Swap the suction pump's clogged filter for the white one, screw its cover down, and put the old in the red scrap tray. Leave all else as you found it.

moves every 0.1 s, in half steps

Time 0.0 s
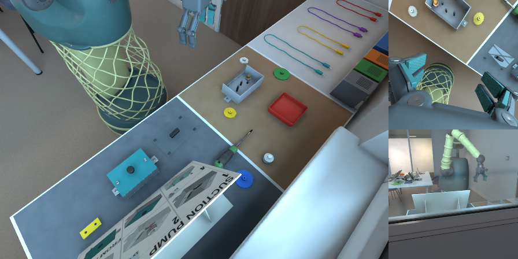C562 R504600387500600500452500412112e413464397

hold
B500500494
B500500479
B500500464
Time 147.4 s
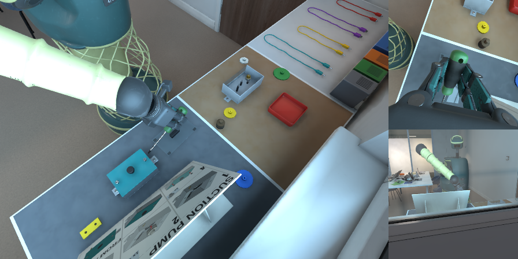C562 R485637330532590530569499427032e370514318

R485480487493500508500
R479474479488500513500
R474470476485500516500
R472466475482500520500
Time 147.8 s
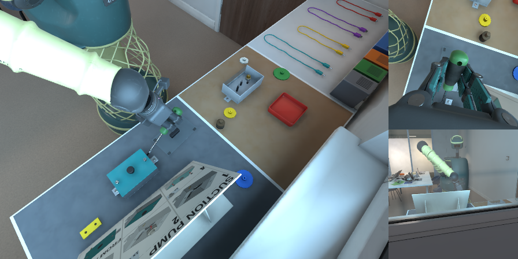C562 R481632326525594523568500427032e371505323

R474466476482500520500
R474466476479500521500
R472468473479498523500
R470470473479500523500
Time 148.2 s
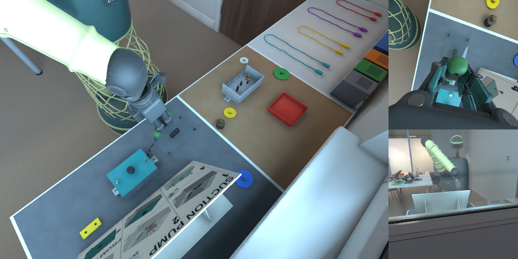C562 R475625321511599510569500427031e377493334

R467474470479500523500
R467476470479500523500
R467480472481500522500
R469486472482500520500
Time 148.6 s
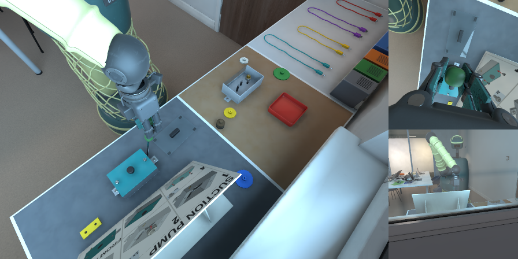C562 R467620314495600496569500427032e384484345

R477490479485500516500
R487492488491500510500
R493492494497500503500
R495488496503500497500
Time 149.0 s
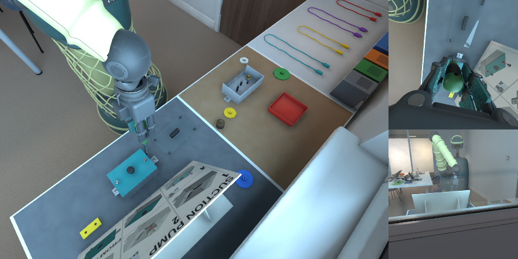C562 R464618311488599489569500427031e387481350

R495478496509502490500
R495466496512504487500
R493452494512510487500e426506474
R495444494510516488500e434502485
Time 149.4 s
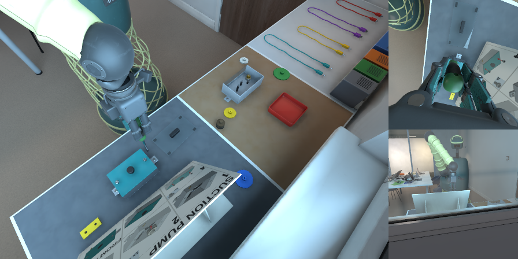C562 R463611310496600497566500425031e375482346

R496444491507520492500e456492502
R496452486503522497500
R498464477500522500500
R497478468499520502500
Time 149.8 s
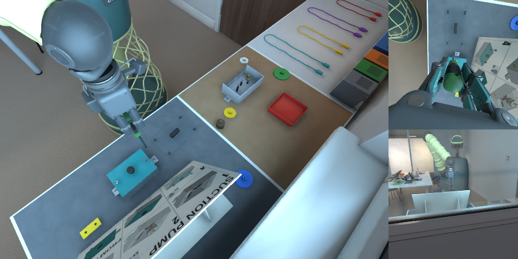C562 R462601306500600500553500415031e368480347

R496492463500516500500
R497500468500512500500
R498500477500508500500
R500498485498506499500
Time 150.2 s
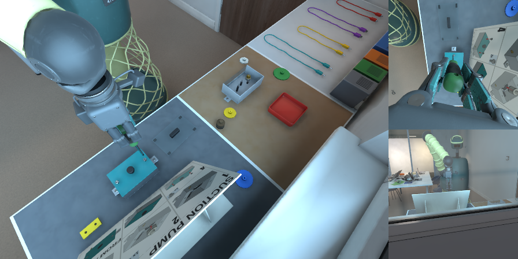C562 R461600299500600500545500410031e369481346

hold
hold
hold
hold
hold
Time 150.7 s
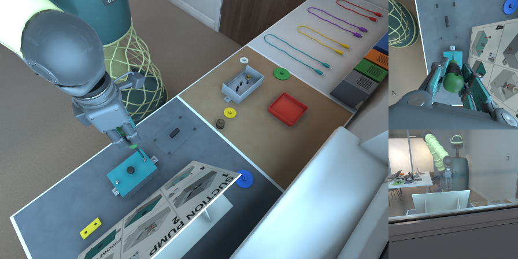C562 R461600298500600499543499410031e369481346

R499502502500482500490
R501504502500460500500
R500508500502436501500
R502510501500422500500
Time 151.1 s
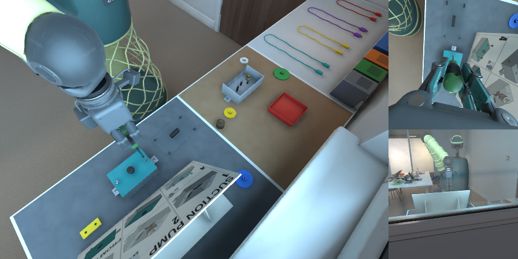C562 R461601299500600500567500426031e366484342

R501508502500432500500
R501504502500452500500
R501500502500474500500
R499500502
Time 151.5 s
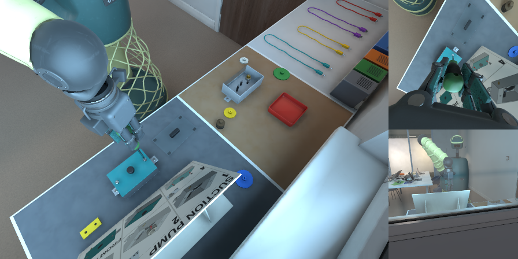C562 R461603299500600500590500456031e361490336

hold
hold
hold
hold
R501502498
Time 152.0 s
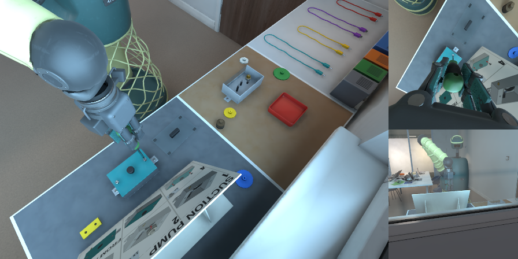C562 R461603299500600500590500456031e361490336

R501504498
R500506500
R499508502e498508493
R501508502
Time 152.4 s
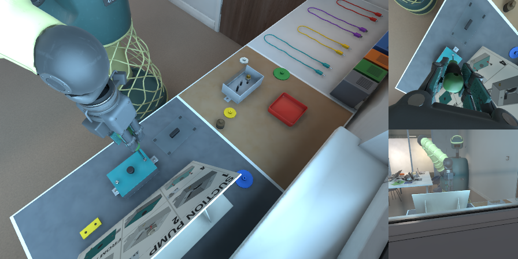C562 R461605299500600500590500456031e361491335

R500508500
R500508500
R499508502
R499498502
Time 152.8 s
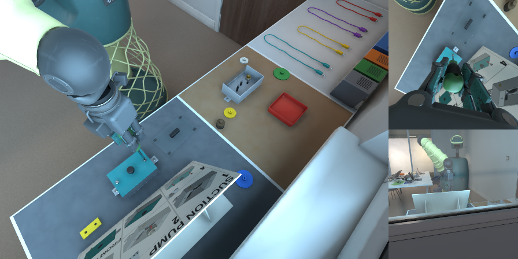C562 R461605299500600499590500456031e362491335

R500498500
hold
hold
hold
